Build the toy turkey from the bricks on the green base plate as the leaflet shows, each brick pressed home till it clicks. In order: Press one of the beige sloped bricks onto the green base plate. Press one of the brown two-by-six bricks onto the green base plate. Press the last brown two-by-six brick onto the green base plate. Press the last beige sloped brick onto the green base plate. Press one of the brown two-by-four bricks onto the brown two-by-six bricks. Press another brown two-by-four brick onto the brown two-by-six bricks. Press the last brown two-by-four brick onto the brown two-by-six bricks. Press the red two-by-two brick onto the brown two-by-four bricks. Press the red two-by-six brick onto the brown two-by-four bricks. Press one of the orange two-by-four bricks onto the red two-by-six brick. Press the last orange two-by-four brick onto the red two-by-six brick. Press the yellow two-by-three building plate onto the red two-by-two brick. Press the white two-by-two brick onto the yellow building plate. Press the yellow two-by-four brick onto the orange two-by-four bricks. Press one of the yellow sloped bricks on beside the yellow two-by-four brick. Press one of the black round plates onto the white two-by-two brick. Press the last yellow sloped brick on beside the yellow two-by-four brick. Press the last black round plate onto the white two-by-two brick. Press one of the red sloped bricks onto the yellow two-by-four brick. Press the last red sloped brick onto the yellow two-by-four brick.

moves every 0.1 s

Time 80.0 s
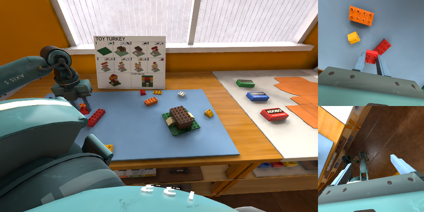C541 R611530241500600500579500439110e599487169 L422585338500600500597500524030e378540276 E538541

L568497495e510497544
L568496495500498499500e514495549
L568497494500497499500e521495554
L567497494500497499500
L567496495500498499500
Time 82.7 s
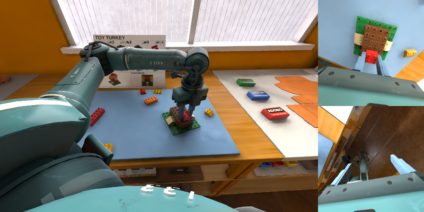C541 R611529241500600500579500439110e598487169 L523584330500600501594500535030e448533342 E538541

L499507499
L499512499
L499514500
L499513500
L499509500
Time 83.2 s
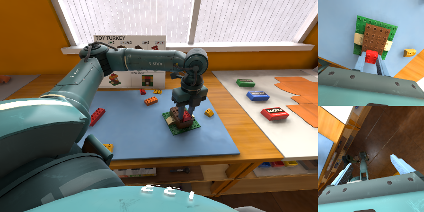C541 R611529242500600500579500439110e598487169 L523584330501600501594499535030e448534342 E538541

L499505499
L499504499
hold
hold
L500501500
L500499500
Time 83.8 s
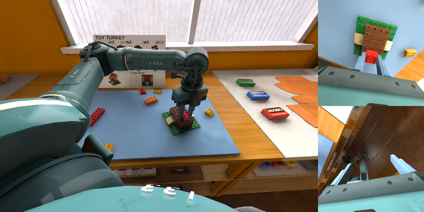C541 R611529241500600500579500439110e598487169 L523584330500600501594500535030e448534342 E538541

hold
L501499501
L501501502
L500502501
L500502501
